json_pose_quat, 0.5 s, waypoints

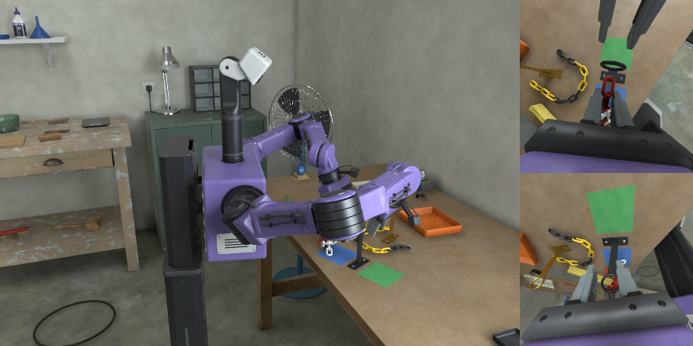R 455 -128 947, -9 45 -89, -79 -57 -21, 36. L 394 -41 940, 35 -25 -90, -80 -58 -15, 20. Base. Camera -5 -1242 1536, 10 93 -34, 99 -11 -1
{"right": {"position": [0.455, -0.128, 0.947], "rotation": [0.189, -0.874, 0.424, 0.143], "gripper": 0.036}, "left": {"position": [0.394, -0.041, 0.940], "rotation": [0.031, 0.861, -0.458, 0.219], "gripper": 0.020}, "base": [0.000, 0.000, 0.000]}

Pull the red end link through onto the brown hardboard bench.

{"right": {"position": [0.441, -0.108, 0.941], "rotation": [0.189, -0.874, 0.424, 0.142]}, "left": {"position": [0.409, -0.065, 0.939], "rotation": [0.028, 0.862, -0.458, 0.218], "gripper": 0.000}}
